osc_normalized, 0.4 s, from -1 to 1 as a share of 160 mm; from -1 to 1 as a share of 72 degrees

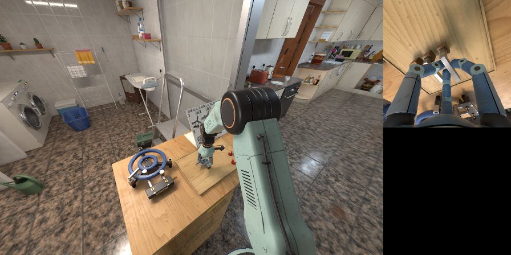R 477 -109 74, -1 0 -100, -65 76 1, 12, tips 0 -13 146, 15 9 147, -11 5 145. Base. Camera 50 174 713, 74 -33 -59, -41 -91 0

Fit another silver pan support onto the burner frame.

[0.068, 0.110, 0.317, 0.002, 0.004, -0.053, 1.00, 0.000, 0.012, -0.006, -0.006, -0.001, -0.006, 0.015, -0.001, -0.005, 0.000, 0.000, 0.000]
